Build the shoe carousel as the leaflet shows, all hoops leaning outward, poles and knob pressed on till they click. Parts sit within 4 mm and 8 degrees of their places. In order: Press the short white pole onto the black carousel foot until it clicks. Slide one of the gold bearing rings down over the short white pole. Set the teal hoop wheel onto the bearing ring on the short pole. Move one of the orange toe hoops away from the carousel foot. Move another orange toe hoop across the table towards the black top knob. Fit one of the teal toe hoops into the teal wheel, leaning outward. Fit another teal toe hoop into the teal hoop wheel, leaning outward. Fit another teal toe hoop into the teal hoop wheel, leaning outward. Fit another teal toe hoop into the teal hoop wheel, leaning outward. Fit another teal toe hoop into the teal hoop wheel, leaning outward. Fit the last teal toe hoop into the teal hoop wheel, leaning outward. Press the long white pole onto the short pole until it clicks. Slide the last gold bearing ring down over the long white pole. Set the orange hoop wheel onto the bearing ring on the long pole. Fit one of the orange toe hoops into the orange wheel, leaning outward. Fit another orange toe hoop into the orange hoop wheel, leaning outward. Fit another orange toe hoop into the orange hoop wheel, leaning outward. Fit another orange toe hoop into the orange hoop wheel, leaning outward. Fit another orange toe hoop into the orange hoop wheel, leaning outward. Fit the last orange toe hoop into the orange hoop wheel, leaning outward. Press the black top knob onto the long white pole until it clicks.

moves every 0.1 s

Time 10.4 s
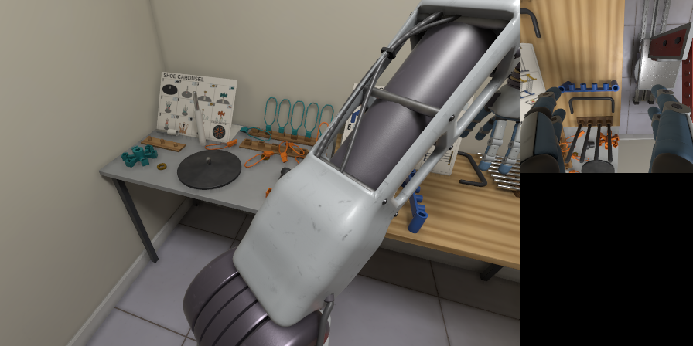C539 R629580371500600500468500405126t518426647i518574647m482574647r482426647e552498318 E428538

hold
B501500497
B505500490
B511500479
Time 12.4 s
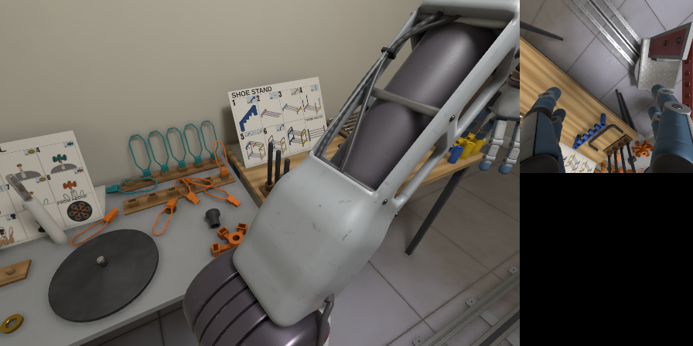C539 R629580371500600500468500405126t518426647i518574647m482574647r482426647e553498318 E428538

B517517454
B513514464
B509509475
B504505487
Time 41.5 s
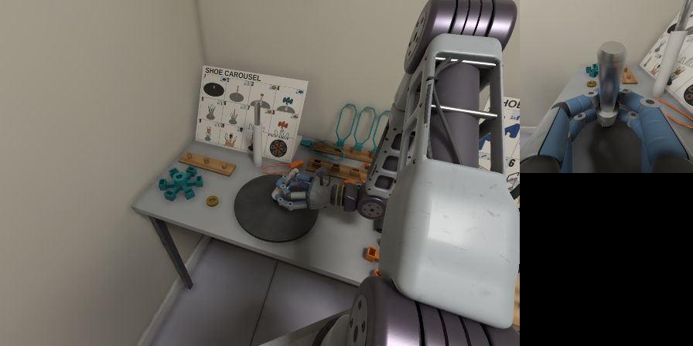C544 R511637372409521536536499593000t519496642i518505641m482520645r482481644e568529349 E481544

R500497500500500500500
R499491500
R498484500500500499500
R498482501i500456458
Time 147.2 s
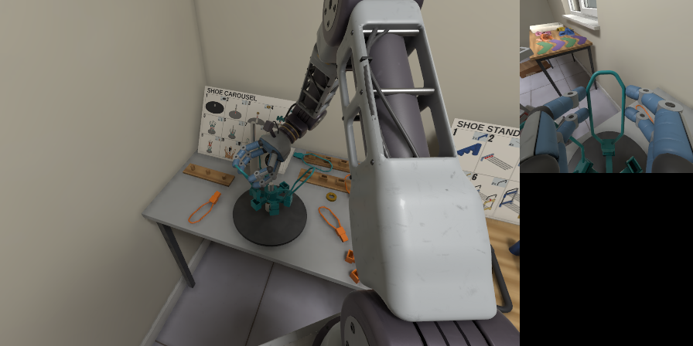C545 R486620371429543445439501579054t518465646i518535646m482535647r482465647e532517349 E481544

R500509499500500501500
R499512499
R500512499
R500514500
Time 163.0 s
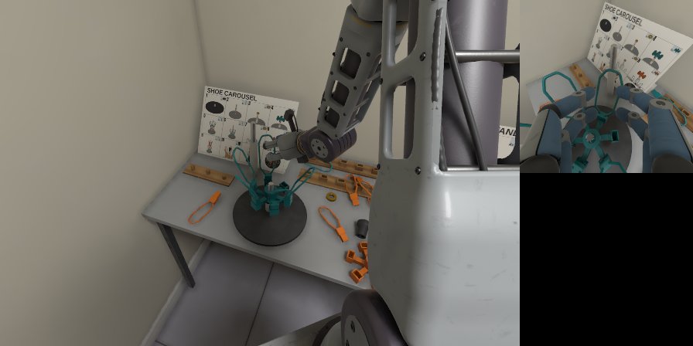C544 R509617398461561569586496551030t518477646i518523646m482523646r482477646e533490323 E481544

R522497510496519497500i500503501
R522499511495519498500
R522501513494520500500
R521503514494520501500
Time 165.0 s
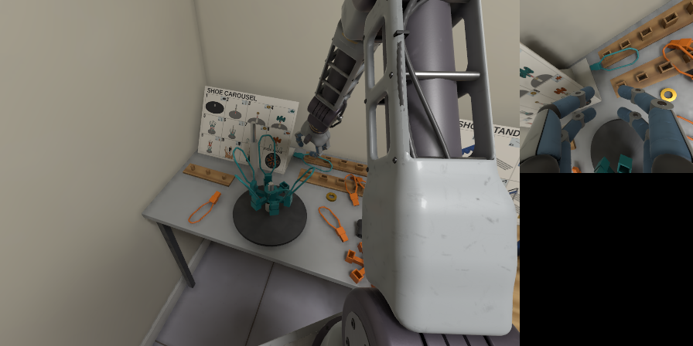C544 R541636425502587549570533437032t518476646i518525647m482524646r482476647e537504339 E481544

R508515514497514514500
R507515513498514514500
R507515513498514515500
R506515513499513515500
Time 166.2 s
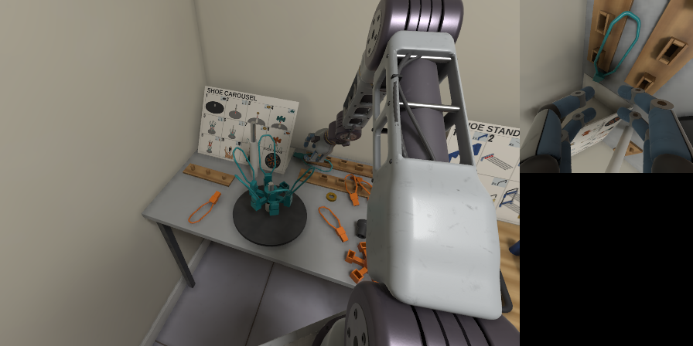C544 R547657441472580553495554416032t518476646i518525647m482524646r482476647e552528353 E481544

R502517513503512516500
R501517513503512516500
R499517513504512516500
R498518514504512515500
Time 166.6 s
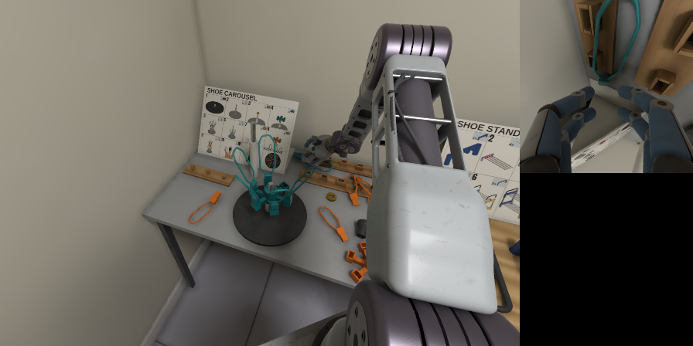C545 R547664447465570562468553421032t518476646i518525647m482524646r482476647e556539357 E481544

R497516513504511514500
R496513512504510512500
R498508507503506507500
hold
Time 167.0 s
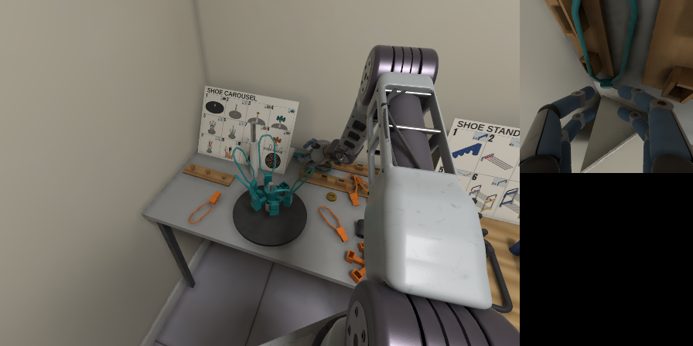C545 R546668451463563569453551428032t518476646i518525647m482524646r482476647e557548359 E481544

hold
R500500500500500500500
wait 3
R492506507498502498500
R486512515497504496500
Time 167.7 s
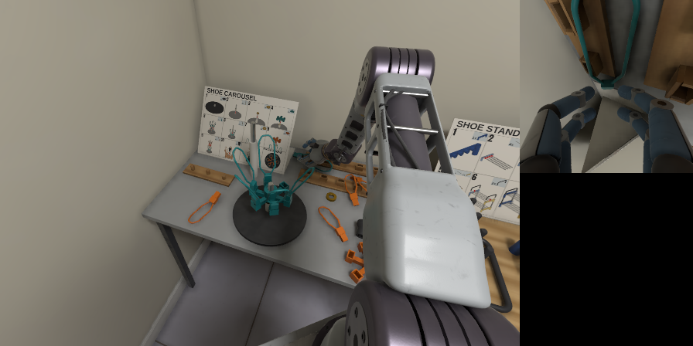C544 R544669453465564568453551428032t518476646i518525647m482524646r482476647e556549360 E481544

R483518520498504497500
R488519520
R491516518
R495511513
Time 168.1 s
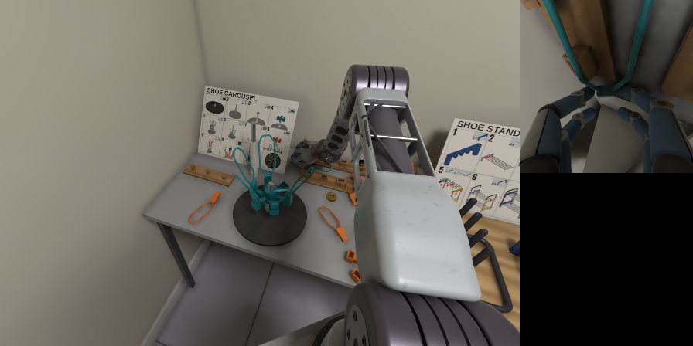C544 R539676461468566568452551429031t518476646i518523646m482524646r482476647e550557363 E481544

R497506507
hold
Ri500504501
R500503500t500501500i500502501m500499500r500502500
Rt500504500i500498501m500496500r500505500
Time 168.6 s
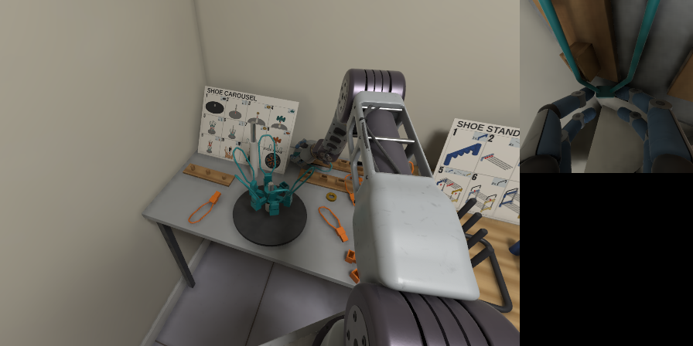C544 R539677462468566568451551429027t518476646i518520645m482524646r482476647e550559363 E481544

Rt500504500m500492500
Rt500504500i500498501m500496500r500505500
Rt500499500i500504501m500496500r500505500
Rt500501500i500502501m500499500r500502500
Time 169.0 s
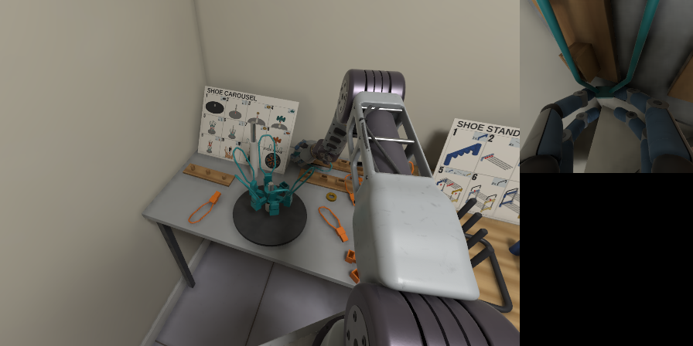C544 R539677462468566568451551429023t518478647i518518646m482518646r482482647e550560363 E481544

Rt500509497i500490497m500489496r500511496
Rt500519493i500478491m500478490r500522490
Rt500524489i500470485m500472485r500528484
Rt500523490m500481490r500519489
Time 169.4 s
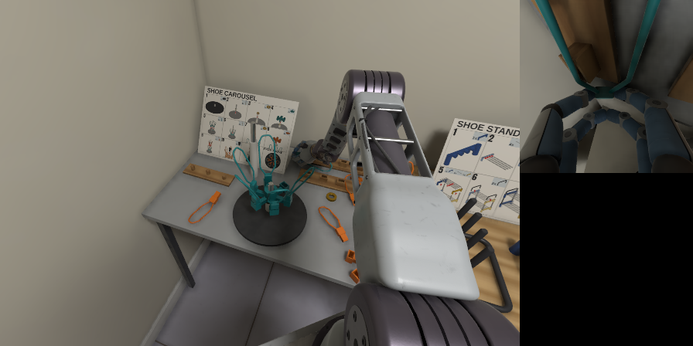C544 R539677462468566569451551429020t518480646i518516645m482506641r482495642e550560363 E481544

Rt500524490i500470486m500482491r500518491
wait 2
R500487499
R500472497499500499500
R501459490498498494500
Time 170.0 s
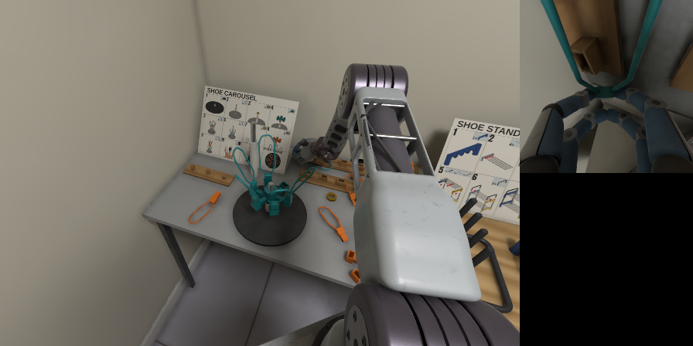C545 R539674462468566569451551429019t518481646i518516646m482505642r482495642e550555362 E481544

R501457480496497488500t500517493i500477489m500489495r500510494
R500455471495496484500t500513495i500481492m500493497r500506497
R499455465494495482500t500516494i500477490m500490495r500510495
R497456461493494481500t500518493i500474488m500487493r500513493
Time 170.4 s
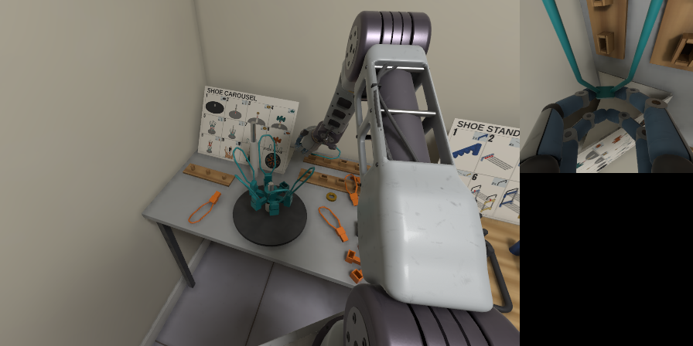C545 R540655451479575563466555424020t518481646i518517646m482506642r482494642e545531356 E481544

R495457460493493481500t500521491i500471485m500484491r500516491
R493459459494492481500t500523490i500469483m500482490r500519489
R491461457494492481500
R487464456494491482500i500469484
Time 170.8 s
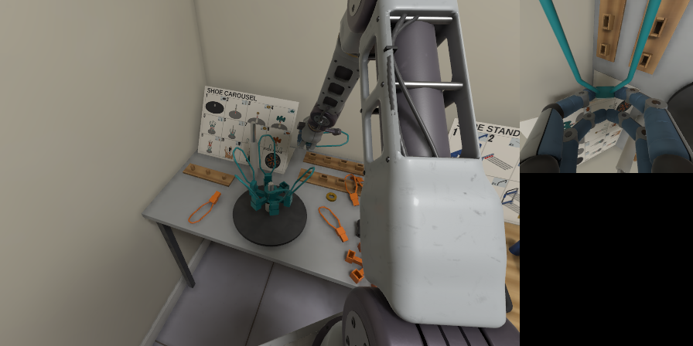C544 R537638435494583555489554417019t518481646i518516646m482505642r482495642e538509343 E481544

R485468455494490482500
R483473455494489483500
R480479455494489483500
R478486457493488484500
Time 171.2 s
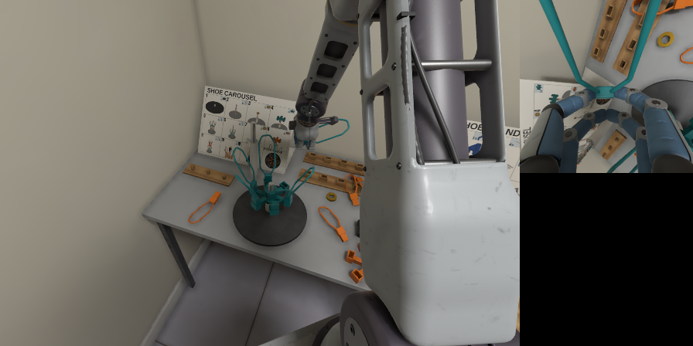C544 R532627419506587549510548413019t518481646i518516646m482505642r482495642e529495330 E481544

R477493459492487484500
R477502463492487485500
R477509467492488485500t500520492i500472486m500485492r500515492
R479517472491488486500t500518493i500475488m500488494r500512494
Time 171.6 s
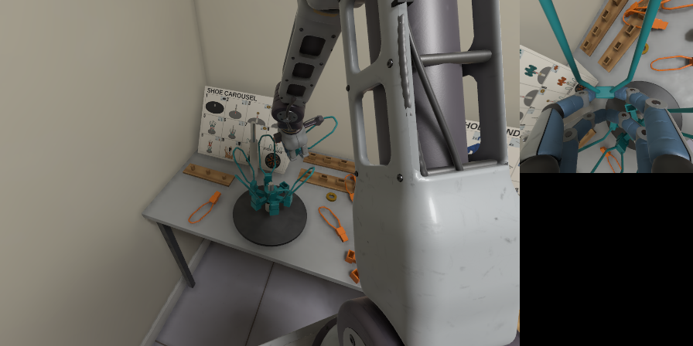C544 R522625402519589541537533413019t518481646i518516646m482505642r482495642e520491324 E481544

R481523477490488486500t500511496i500484494m500497499r500503499
R485529482490489486500i500485494m500498499r500502499
R487532486491489485500t500511496
R491532490492490486500m500497499
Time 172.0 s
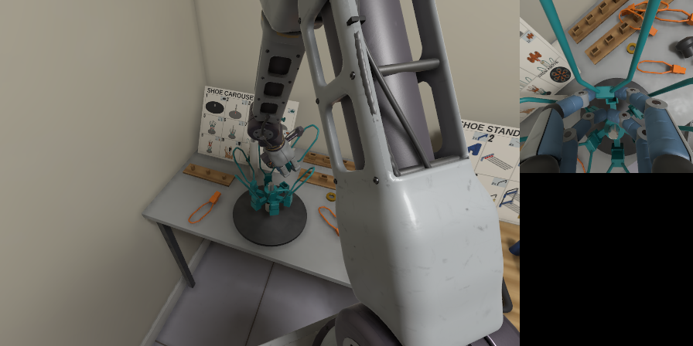C544 R516635394529589534554514417020t518480646i518517646m482506642r482493643e510497329 E481544

R494528494493492488500
R497517497496496493500
hold
hold
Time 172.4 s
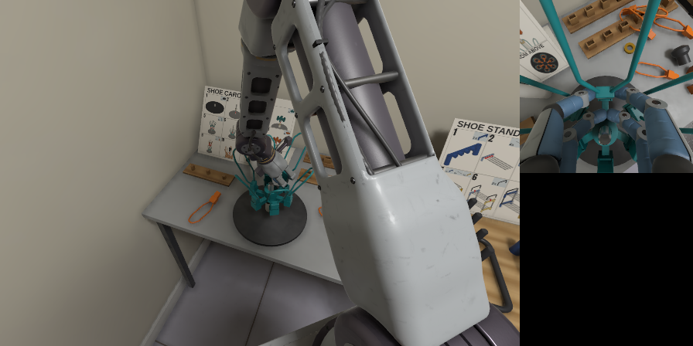C544 R514644392538587530562500422020t518480646i518517646m482506643r482493643e505504334 E481544

hold
hold
R500505501500501499500
R499510501
R499512501500501499500
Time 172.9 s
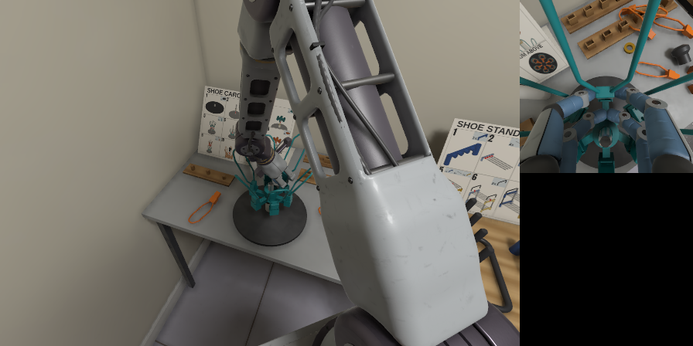C545 R514646392539587530561499421020t518480646i518517646m482506643r482493643e504506335 E481544

R500511500
R500514500
R500517500
R500512500
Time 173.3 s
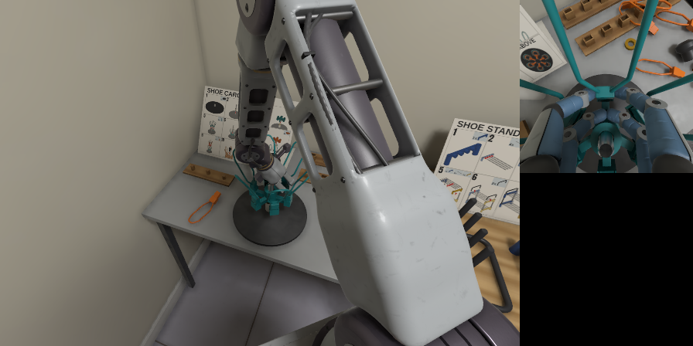C545 R514652392540587530561499421020t518480646i518517646m482506643r482493643e502510338 E481544

R500505500
hold
hold
hold
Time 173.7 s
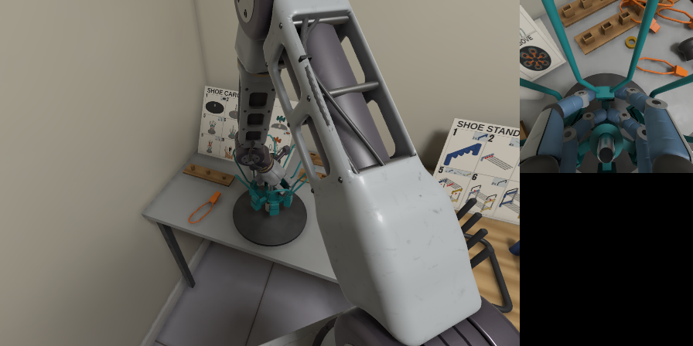C544 R514653392540587530561499421020t518480647i518517646m482506643r482493643e502511339 E481544

R499500501500495500500
R498500503500490500500
R498500503501489500500
R498501503500490500500
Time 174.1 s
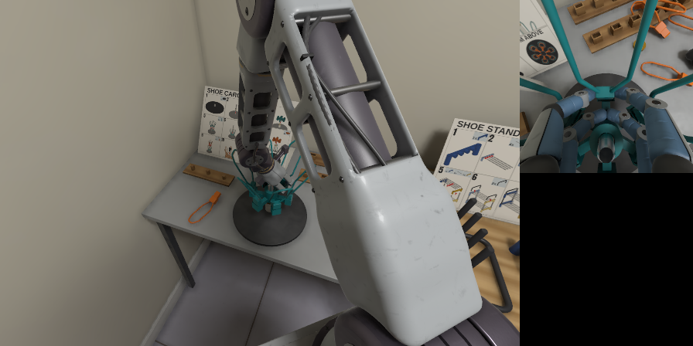C544 R513653393536587535570499429020t518480647i518517646m482506643r482493643e503511338 E481544

R499500501500494500500
R500500501
Ri499483493m500495498r500505498
Rt500510497i499485494m500497499r500504499
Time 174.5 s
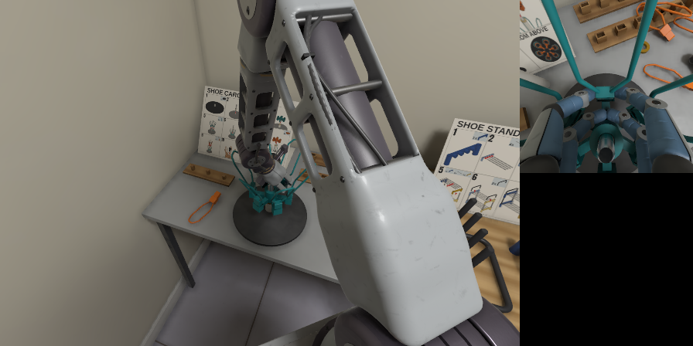C545 R513653393535587536573499431020t518480647i518517646m482506643r482493643e503510338 E481544

Rt501512496i499483493m500495498r500505498
Rt501511496i499485494m500497498r500504498
Rt500512496i499483493m500495498r500505497
Rt500514495i499480491m500492496r500508496
Rt500512496i499484493m500493497r500507497
Rt500504499i500494498m500498499r500502499
Rt500499500i500501500m500501500r500499500
Rm500501500
Rt500499500i500501500m500501500r500499500
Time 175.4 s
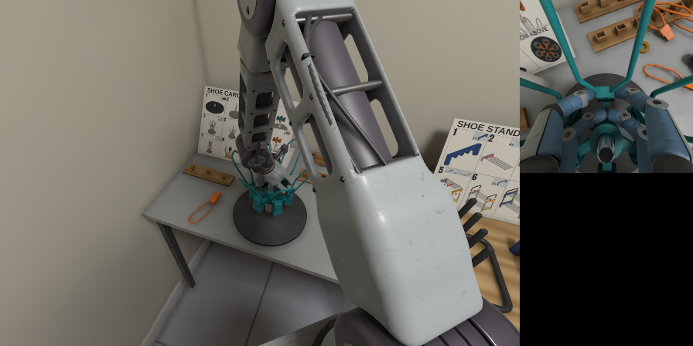C544 R513653393535587536573499431023t518478647i518518646m482507643r482493643e503510338 E481544

Ri500501500m500501500r500499500
Rt500497500i500504500m500503500r500497500
Rt500495500i500507501m500510502r500491502
Rt500494500i500509501m500513503r500487503
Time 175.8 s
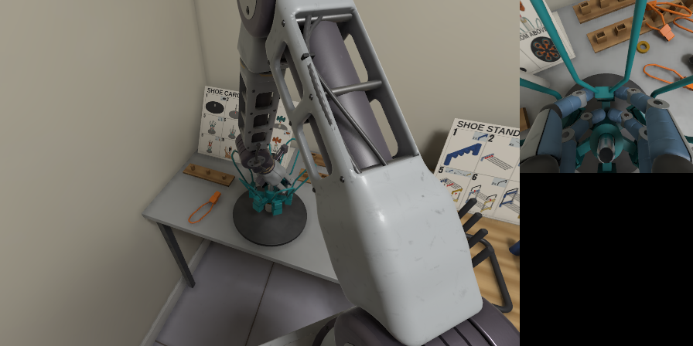C544 R513653393535587536573499431025t518477647i518518646m482509643r482490643e503510338 E481544

Rt500494500i500510501m500512503r500488503
Rt500494500i500511501m500508502r500492502
Ri500512501
Ri500513501r500498500
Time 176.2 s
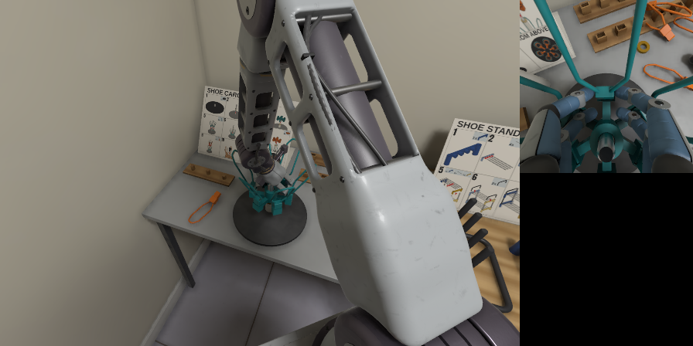C544 R512653393535587536573499431028t518475646i518519646m482523646r482477646e503510338 E481544

Rt500493500i500514501
Ri500514501m500501500r500499500
Ri500515502
Rt501492501i500516502
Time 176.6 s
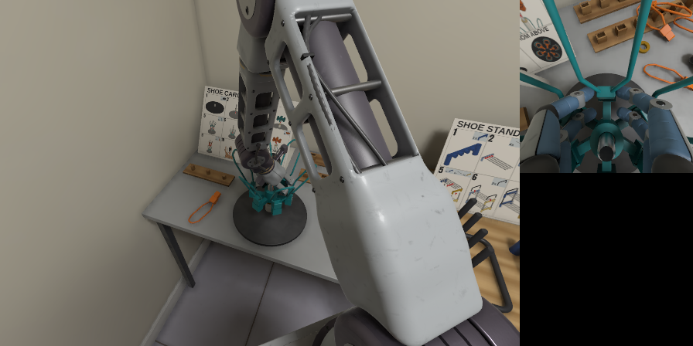C544 R512653393535586536573499431029t518475645i518521646m482524646r482476646e503510338 E481544

Rt501492502i500516502
Rt500491502
Rt500491502i500516501
R501498500t500488501i500520500m500503500r500496500
